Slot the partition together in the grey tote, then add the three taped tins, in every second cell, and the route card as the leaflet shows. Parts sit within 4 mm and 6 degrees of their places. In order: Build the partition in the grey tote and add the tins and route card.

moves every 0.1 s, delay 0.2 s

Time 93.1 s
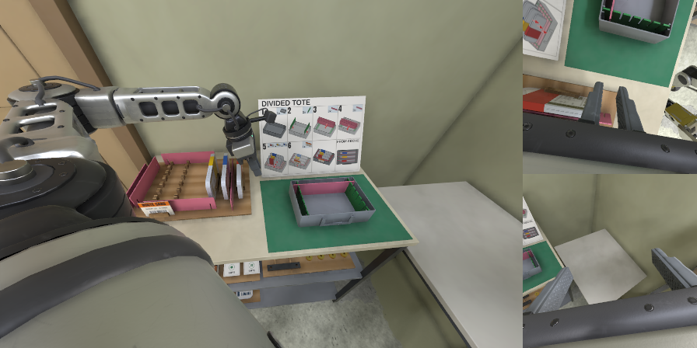C543 R619486239554550568584460462110e591502144 L495586346531595502508500400020e409531322 E542543

L448504492e473494456
L448507492499500502500
L449511492
L452515492
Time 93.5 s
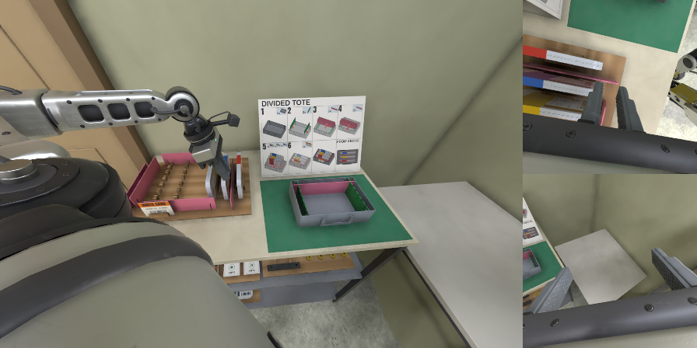C543 R619486239554550568584460462110e591502144 L472587342530596503508500400020e395527303 E542543

L460520494500500501500
L469523495e496499482
L481522497500501501500e497502490
L490518499
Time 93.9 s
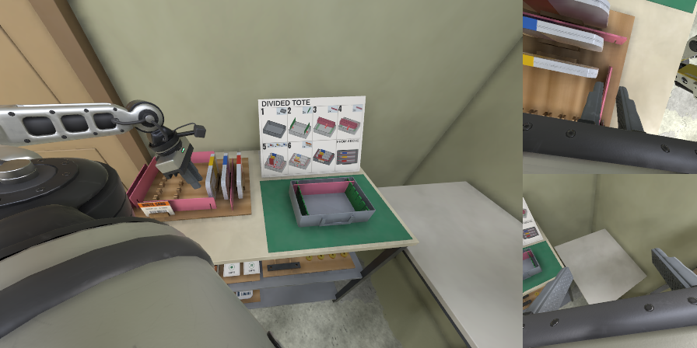C543 R619486239554550568584460462110e591502144 L452594339528596502509500400020e388524287 E542543

L496511500
hold
hold
hold
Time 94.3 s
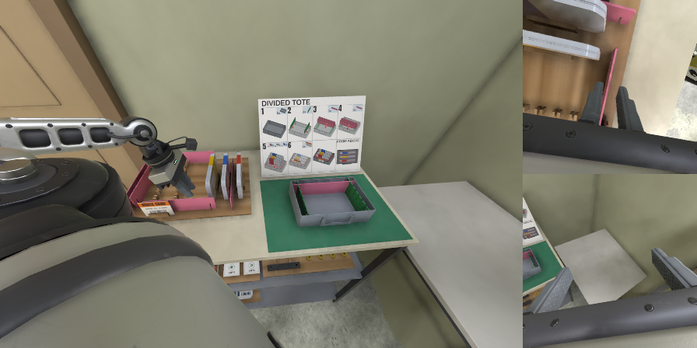C543 R619486239554550568584460462110e591502144 L446601338528596502508500400020e388524285 E542543

L501508500
L501517500500499500500
L500520500
L499519500
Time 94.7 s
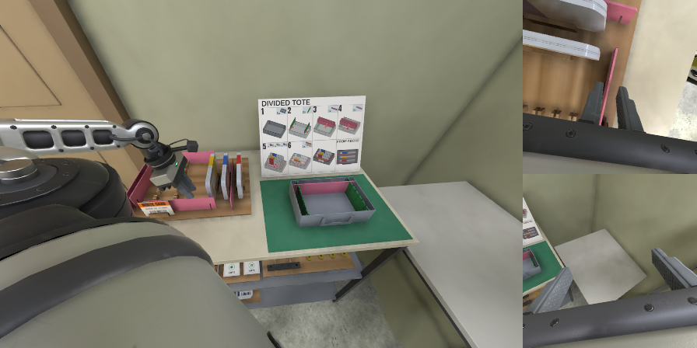C543 R619486239554550568584460462110e591502144 L446603338527596502508500400020e388524285 E542543

L500517500
L500514500
L500508500
L500503500
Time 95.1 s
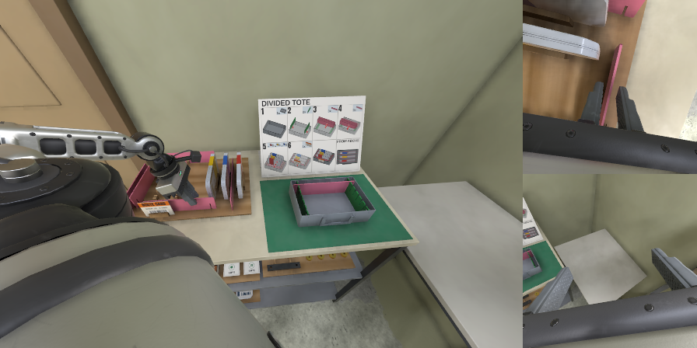C543 R619486239554550568584460462110e591502144 L446611338527596502508500400020e389525289 E542543

hold
L500500500500500500480
hold
hold
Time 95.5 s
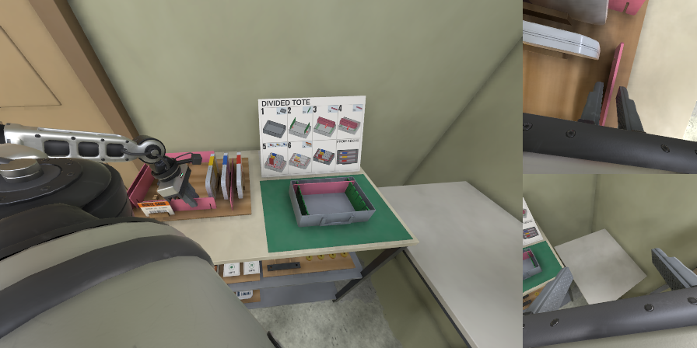C543 R619486239554550568584460462110e591502144 L446613338527596502509500400017e389525290 E542543

hold
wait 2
L500491500
L500481500e497500490
L500471500e496500486
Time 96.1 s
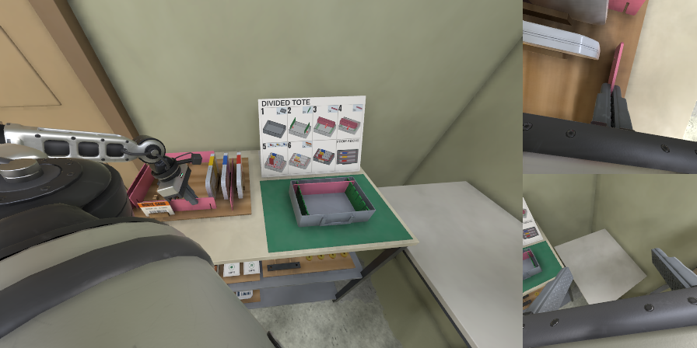C543 R619486239554550568584460462110e591502144 L446613338528596502509500400002e389525290 E542543

L501465500e497497487
L503464500e498498490
L507467501
L516471502
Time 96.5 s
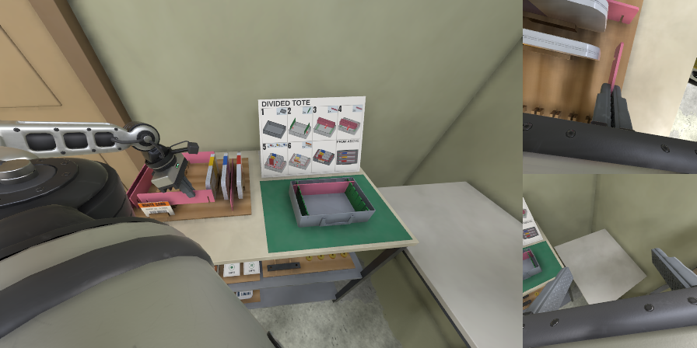C543 R619487239554550567584460462110e591502144 L447602338527596502509500400002e388525285 E542543

L525476503
L536481504
L544484505
L550487506
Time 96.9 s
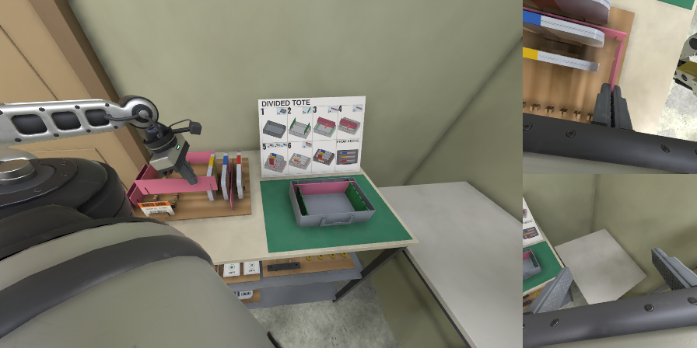C543 R619486239554550568584460462110e591502144 L453589339527596502509500400002e388524287 E542543

L553490506
L553494506
L553496507
L554498507
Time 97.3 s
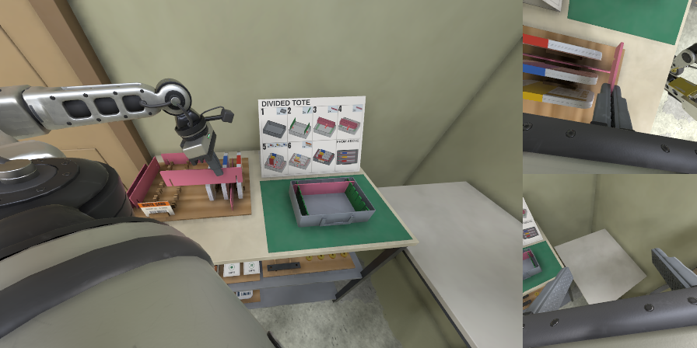C543 R619486239554550567584460462110e591502144 L474583341527596502508499400002e396527305 E542543

L554499506
L553500506
L553501506e546508532
L553503506e550505528
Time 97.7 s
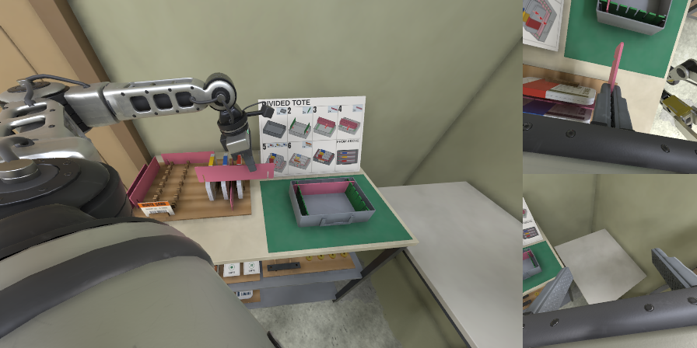C543 R619486239554550567584460462110e591502144 L497582344527596502508499400002e412532325 E542543

L553504506e549503523
L553505507e552504519
L553506507e551507514
L553507506e553506510
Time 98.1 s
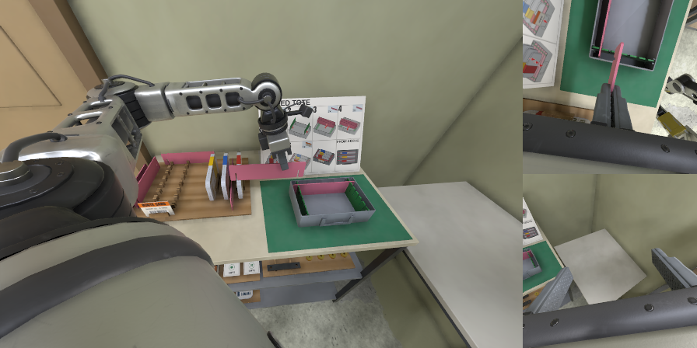C543 R619486239554550567584460462110e591502144 L520583347527596502508499400002e433534337 E542543

L553509506
L552511507
L551512506
L548515506
